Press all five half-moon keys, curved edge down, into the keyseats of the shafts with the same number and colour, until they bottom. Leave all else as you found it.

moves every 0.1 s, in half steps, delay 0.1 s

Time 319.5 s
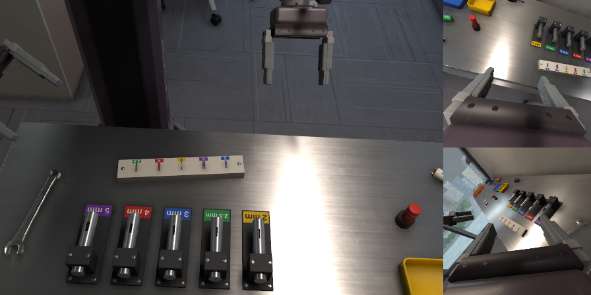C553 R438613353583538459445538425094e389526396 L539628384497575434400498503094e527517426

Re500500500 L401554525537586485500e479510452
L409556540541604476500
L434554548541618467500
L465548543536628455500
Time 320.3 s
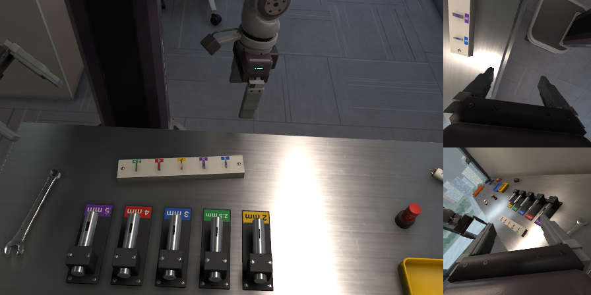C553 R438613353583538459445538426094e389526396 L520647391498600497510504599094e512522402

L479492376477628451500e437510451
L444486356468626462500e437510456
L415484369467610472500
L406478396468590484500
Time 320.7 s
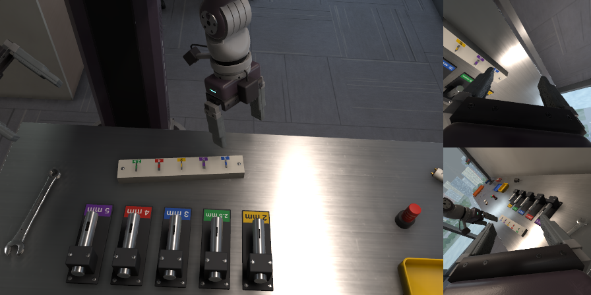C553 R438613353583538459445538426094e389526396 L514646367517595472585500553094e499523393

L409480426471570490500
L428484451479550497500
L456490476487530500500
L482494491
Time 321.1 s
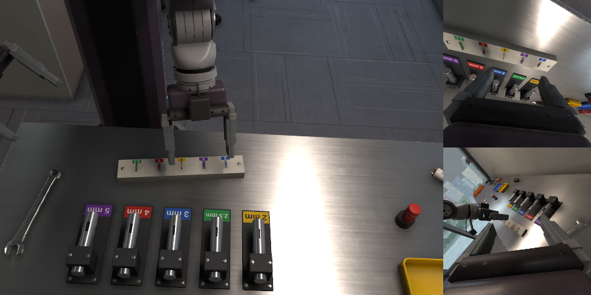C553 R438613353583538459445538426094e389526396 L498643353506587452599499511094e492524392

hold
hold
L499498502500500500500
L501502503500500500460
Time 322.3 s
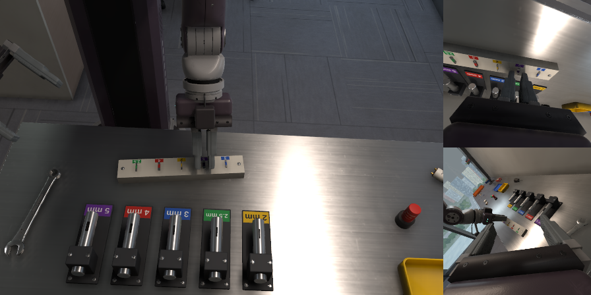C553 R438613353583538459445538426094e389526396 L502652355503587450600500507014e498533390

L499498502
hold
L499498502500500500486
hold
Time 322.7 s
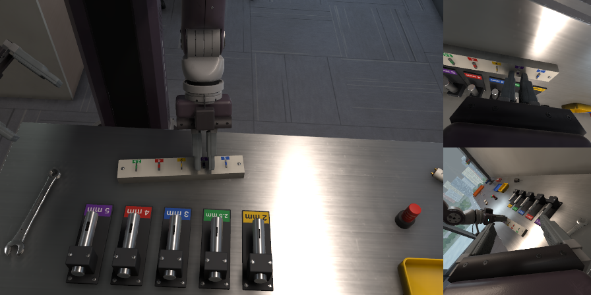C553 R438613353583538459446538425094e389526396 L502652355504587450600500508004e498533390

hold
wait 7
R482498509500504500500 L499490502
R464498518500508500500 L497482501
R446498529500512500500 L489472495
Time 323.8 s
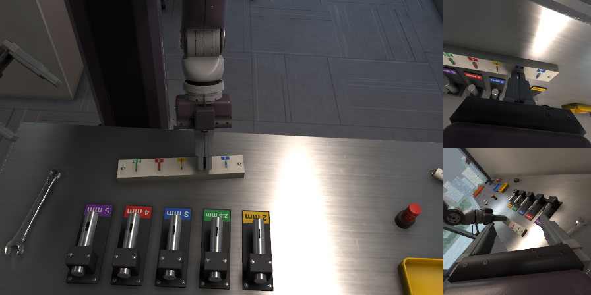C553 R436613354582538457444538426094e387525397 L502651355504587450600500508004e498531391

R435498533500514500500 L478466487500502500500
R430500534500514500500 L462466472500504500500
R433500532500514500500 L446470460500504500500
R445500526500512500500e458496508 L433474451500504500500
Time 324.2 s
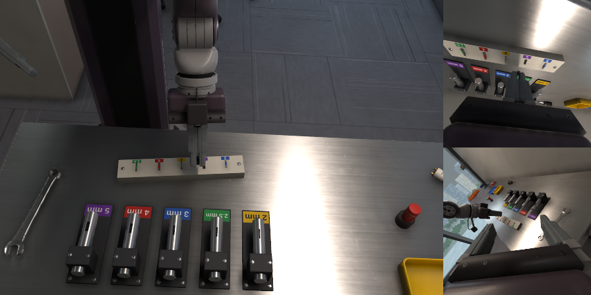C553 R423613361578538450437538432094e379524402 L496645351503587450600500506004e491526391

R458500522500510500500e466498501 L425478445500506500500e466490492
R478500514 L420484441499506502500e446496487
L418488440499506502500e448502483
L420492441e449506477
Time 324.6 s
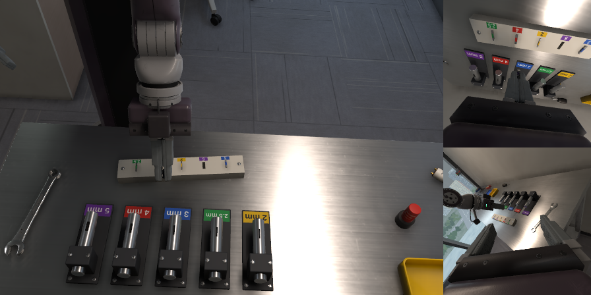C553 R416613364574538445433538436094e374523402 L481641339502587450600500503004e479525388

L422496441499506502500e452510474
R499498502 L425498445499506502500
L429500449500506500500
L441504457
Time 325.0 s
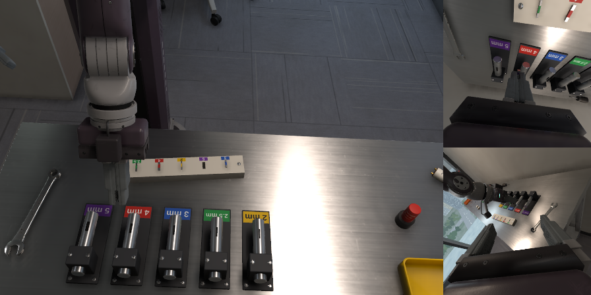C553 R415613364574538445433538436094e374523402 L465641327500587451600500500004e469527382

L454506466499504502500
L471508477
L482508487
L492504494498500499500
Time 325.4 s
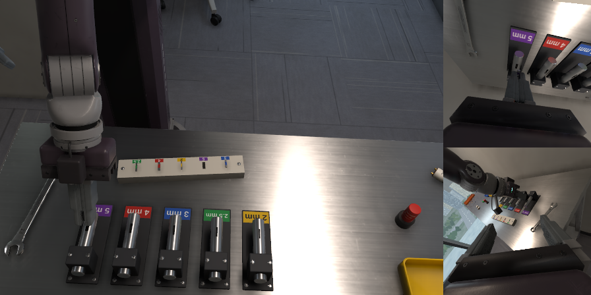C553 R415613364574538445433538436094e374523402 L456642321498587451600500497004e465530378

hold
hold
hold
hold
hold
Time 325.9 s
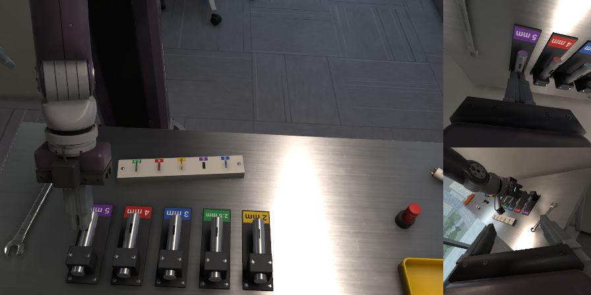C553 R415613364574538445433538436094e374523402 L455643320499587450600500497004e464530378

R501498503 L504498502
hold
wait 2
L502506501
L504514502
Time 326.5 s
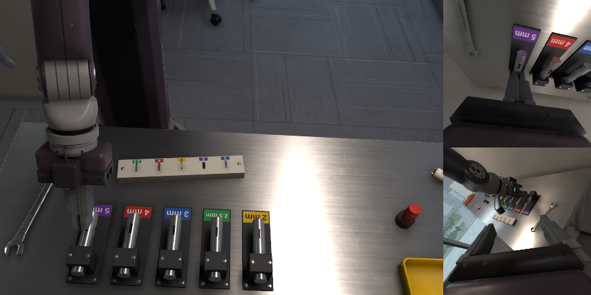C553 R415613364574538445433538436094e374523402 L455643320499587450600500498004e465531378

L504514502
L502508501
L501506503
L501508503
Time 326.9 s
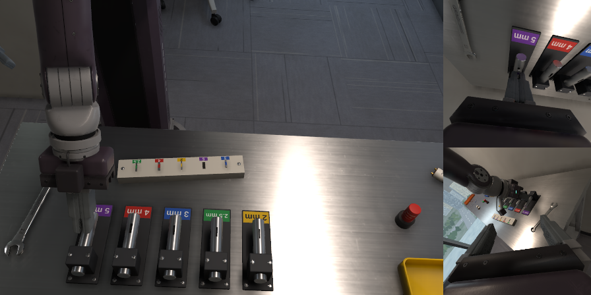C553 R415613364574538445433538436094e374523402 L456646320499587450600500498004e465533377

L501510503
R502498501 L501512503
L501512503
hold
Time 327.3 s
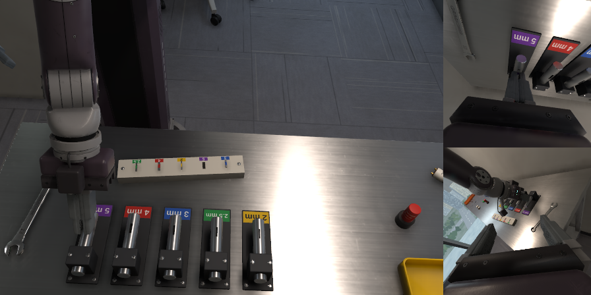C553 R415613364574538445433538436094e374523402 L456647320499586449600500498004e465534377

L501504503
L501498503
hold
L501496503
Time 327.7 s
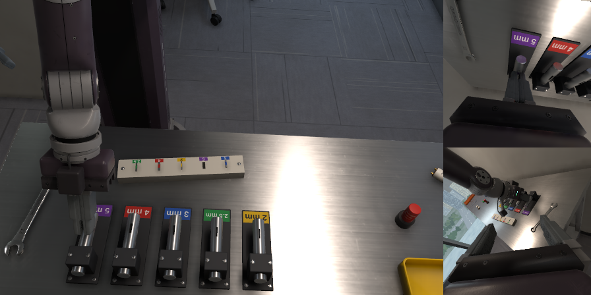C553 R415613364574538445433538436094e374523402 L456647320499587450600500498004e465534377

hold
hold
L501496503500500500510
hold
hold
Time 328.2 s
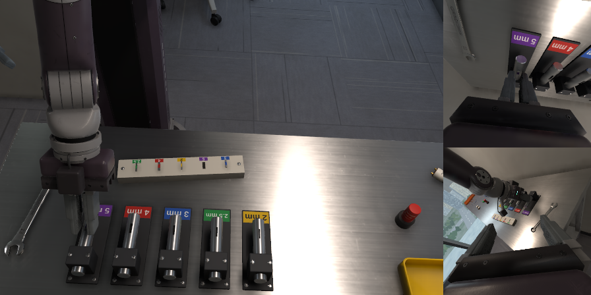C553 R415613364574538445433538436094e374523402 L456647320499587450600500498014e465534377

hold
L502496501
L502488501
R501498503 L507482508
L518480522500498500500
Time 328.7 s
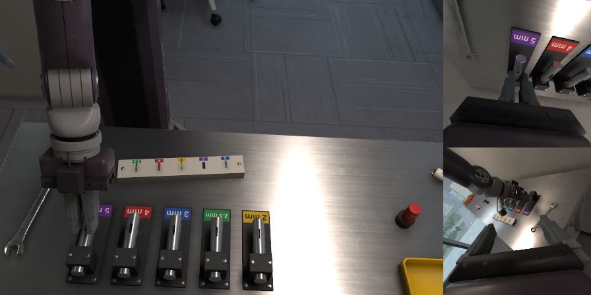C553 R415613364574538445433538436094e374523402 L456645320499587450600500497014e465532378

L530482539500496500500
L541488553500496500500
L551494568500494500500
L558498577502494501500
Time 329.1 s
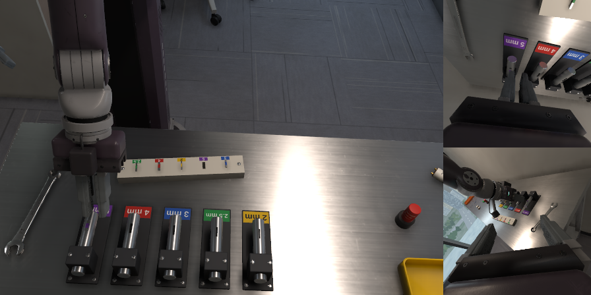C553 R415613364575538445433538436094e374523402 L462642329500587450600500500014e470527384

L560502581502492501500
L561508579500492500500
L554514571501494498500
L546518561501494498500
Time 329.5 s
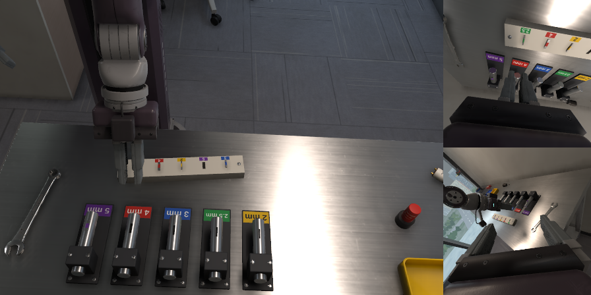C553 R416613364575538445433538436094e374523402 L475643345502587450600501505014e476526389

L533520545
L523520531
L513516520500498500500
hold
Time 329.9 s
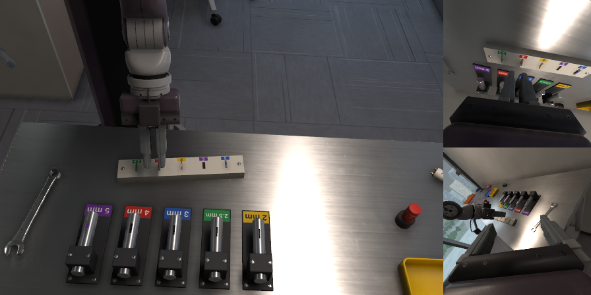C553 R416613364574538445433538436094e374523402 L481647353503587451600500507014e480529389

hold
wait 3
L500498500
hold
hold
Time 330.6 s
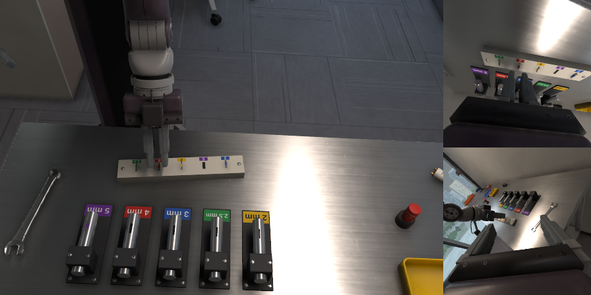C553 R416613364574538445433538436094e374523402 L481648353503587451600500507014e480529389

hold
L501508503
L501518503
L501518503
L499514502
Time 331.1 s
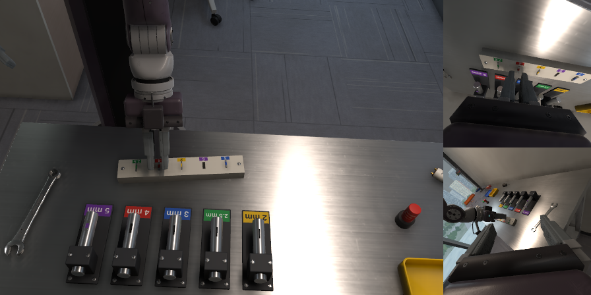C553 R416613364574538445433538436094e374523402 L481651353503587451600500507014e479532388

hold
L501502503
hold
hold
L499500502500500500486
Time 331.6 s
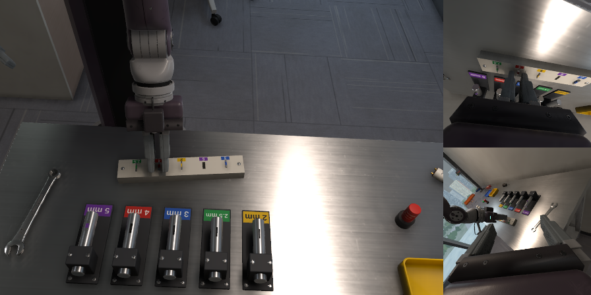C553 R416613364574538445433538436094e374523402 L481652353503587451600500507014e479533387

hold
hold
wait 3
L500490500
L500482500
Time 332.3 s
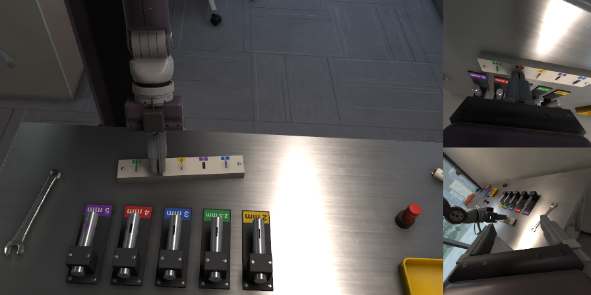C553 R416613364574538445433538436094e374523402 L481652353504587451600500507003e479532388

L497470492
L495464482500502500500
L491462460500504500500
L487466445500506500500
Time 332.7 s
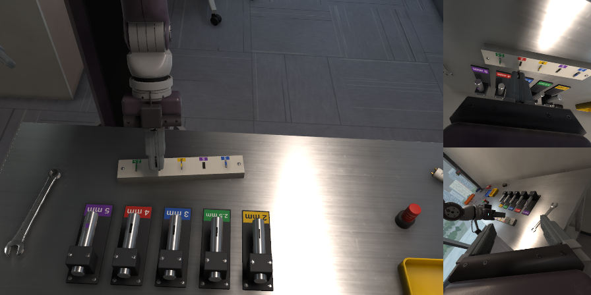C553 R416613364574538445433538436094e374523402 L480646350503587451600500506003e479527389

L483470425500506500500
L482478415500508500500
L480488414500508500500
L481494421500506500500
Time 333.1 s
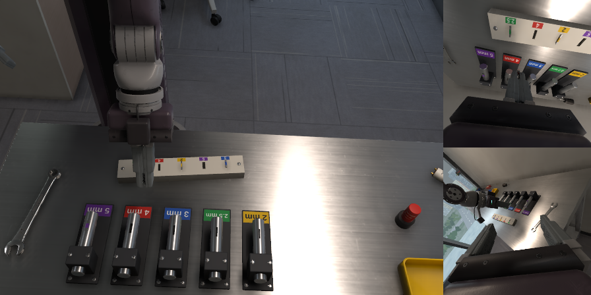C553 R416613364574538445433538436094e374523402 L477641334501587451600500501003e478526385

L484500434498506499500
L488504447
L493508465499502502500
L496508480499502502500
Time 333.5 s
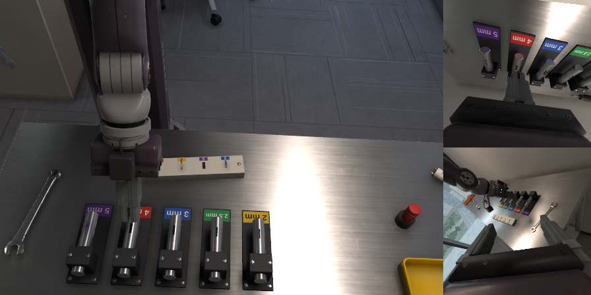C553 R416613364574538445433538436094e374523402 L473642321499587451600500498003e477530380

L499504493
hold
hold
hold
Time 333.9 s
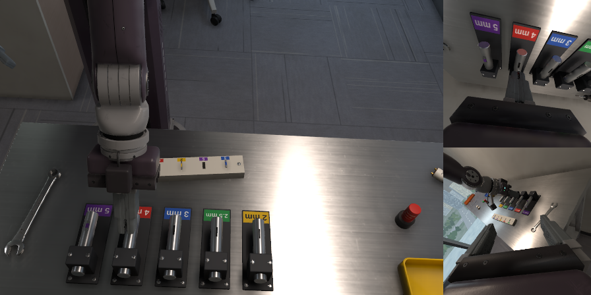C553 R416613364574538445433538436094e374523402 L473643319499587451600500497003e477531379

hold
L500508504
L500516504
L500516504
L499508502
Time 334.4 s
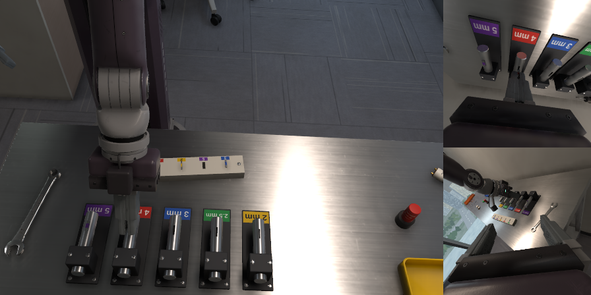C553 R416613364574538445433538436094e374523402 L473645319499587451600500497003e477533378

L501506503
L501510503
L501512503
L500514504
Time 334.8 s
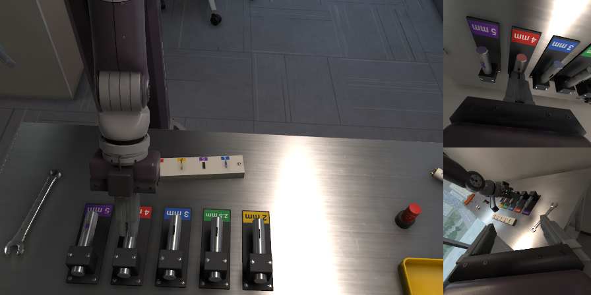C553 R415613364574538445433538436094e374523402 L473646319499587450600500497003e477534378

hold
hold
L501504503
L501500503
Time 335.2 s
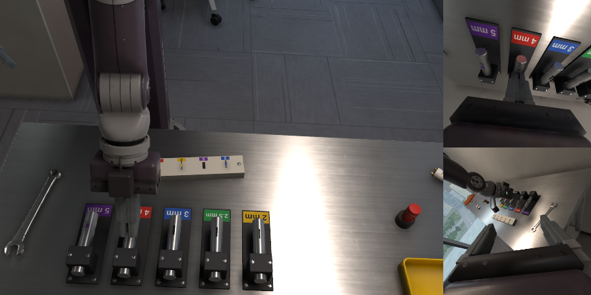C553 R416613364574538445433538436094e374523402 L473647319499587450600500497003e477534378

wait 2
L501498503
hold
L501498503500500500511
hold
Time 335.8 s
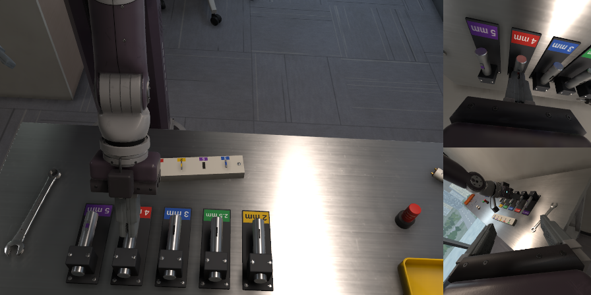C553 R416613364574538445433538436094e374523402 L473647319499587451600500497003e477534378

hold
L499498502
hold
L500490500
L504480502
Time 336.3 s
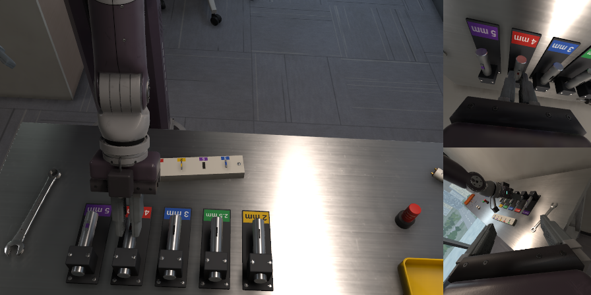C553 R416613364574538445433538436094e374523402 L473646320499587451600500497014e477534378

L514478512
L529482528500498500500
L544488542500496500500e526484528
L555490552500496500500
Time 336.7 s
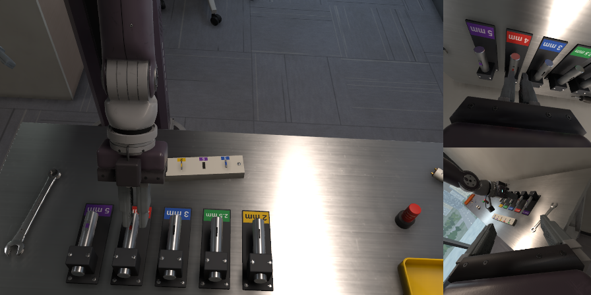C553 R415613364575538445433538436094e374523402 L478643324499587450600500499014e480530382

L567494562500494500500
L576496568500494500500
L576502571501494498500
L578504572501494498500
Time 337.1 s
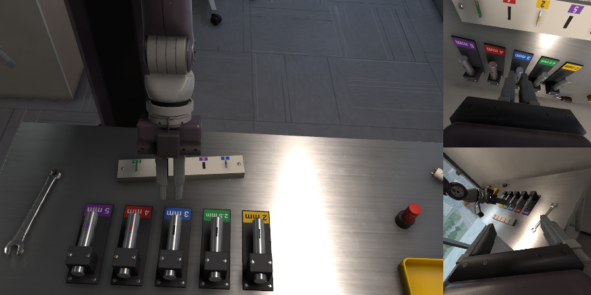C553 R416613364575538445433538436094e374523402 L493642337501587450600500502014e490526388

L576508571501494498500
L572512567500494500500
L563514558500494500500
L549516549
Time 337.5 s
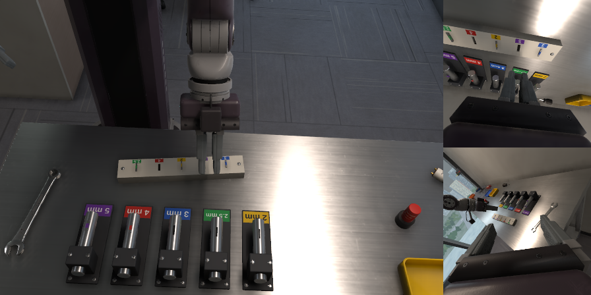C553 R416613364575538445433538436094e374523402 L507644351502587450600501506014e501526392

L535518533501496498500
L522518522
L512512512
hold
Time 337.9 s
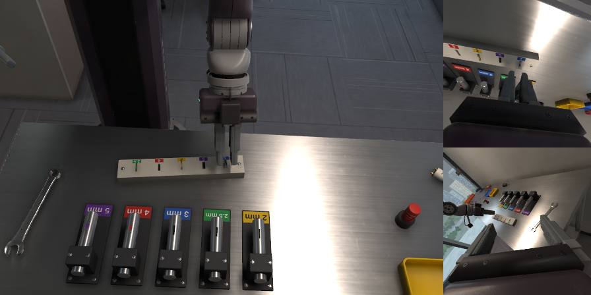C553 R416613364574538445433538436094e374523402 L512648355503587451600501507014e506529393

hold
hold
L499506502
L499516502
L499518502
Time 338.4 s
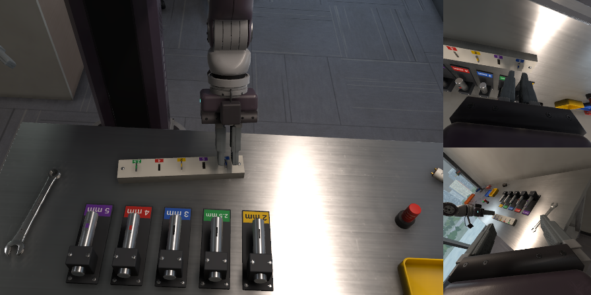C553 R416613364574538445433538436094e374523402 L512649356503587451600500508014e506531393

L499512502
L499506502
hold
hold
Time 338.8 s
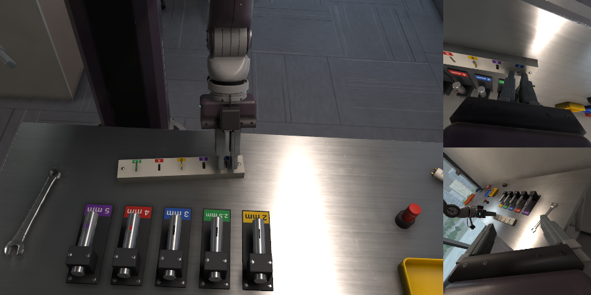C553 R416613364574538445433538436094e374523402 L512652356503587451600500508014e506533392

L499498502500500500486
hold
hold
hold
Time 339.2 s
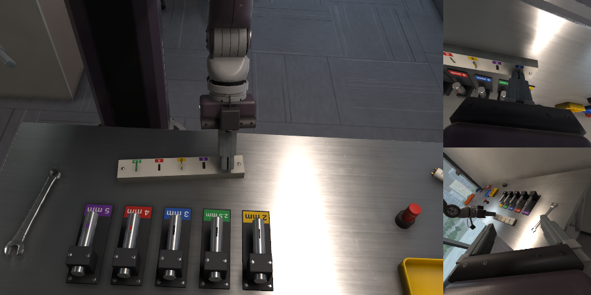C553 R416613364574538445433538436094e374523402 L512652356503587451600500508002e506533392

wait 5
L498498504
hold
hold
hold
